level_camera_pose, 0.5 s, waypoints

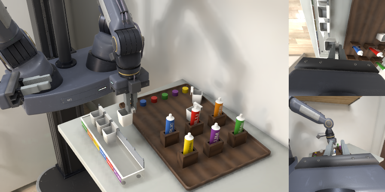R -271 465 777, 98 -15 15, 15 0 -99, 26. L -52 615 869, 1 100 0, 88 -1 47, 9. Base. Camera 782, -1 55 83, 100 2 0
R432616444598485515515500401026 L487654467501600500588499547009 B500500500

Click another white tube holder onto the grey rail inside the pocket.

L479658461500600500587500549000
